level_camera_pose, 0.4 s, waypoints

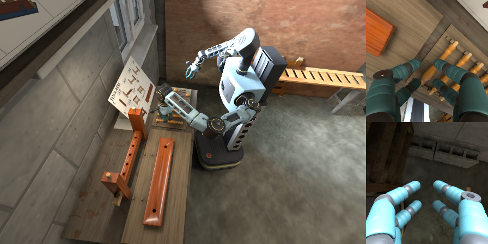R 104 1001 1276, -44 90 -7, -15 0 99, 19, tips 18 -18 131, 19 18 131, -19 17 131, -19 -17 131. L -62 828 654, 1 100 4, -49 -3 87, 19, tips 19 18 131, 19 -17 131, -19 -18 131, -19 18 131. Base. Camera 1742, 4 80 60, 100 -5 0
R526750569456590493485500599019t500500500i500500500m500500500r500500500 L484707413501600504451497587019t500500500i500500500m500500500r500500500 B500500500

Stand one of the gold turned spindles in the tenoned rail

R526750569456589493484500599019r500499500 L481720425500600500512500599019m500499499
